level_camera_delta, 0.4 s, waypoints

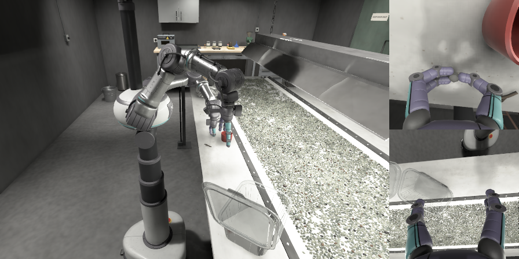R 97 327 585, 0 100 0, -6 0 100, 83, tips 0 -50 96, 8 49 97, -8 49 97. L 102 580 1037, 0 100 0, 15 0 -99, 7, tips 0 11 83, 8 -6 84, -8 -8 84. Camera 1492, 0 46 89, 100 -1 0

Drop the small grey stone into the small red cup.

R500500500 L523444489500500500493t500496499i500502500m500505498
